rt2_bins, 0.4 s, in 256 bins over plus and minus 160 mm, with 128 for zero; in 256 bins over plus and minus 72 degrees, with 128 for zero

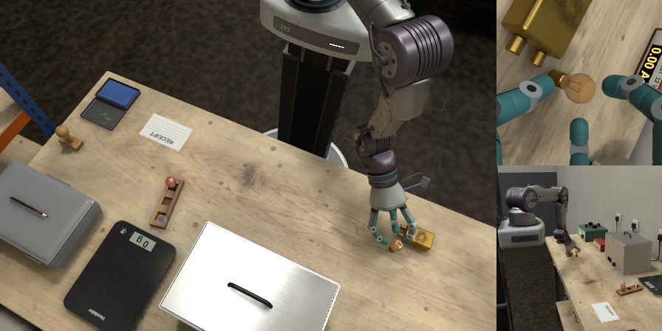R 377 356 53, 49 55 -67, 79 4 61, 39, tips 0 -27 123, 22 13 123, -22 13 123. Camera 731 205 875, -40 -23 -89, -45 89 -3

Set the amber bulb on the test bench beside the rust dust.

0 137 135 117 128 128 128 170 128 129 127 129 129 128 127 129 128
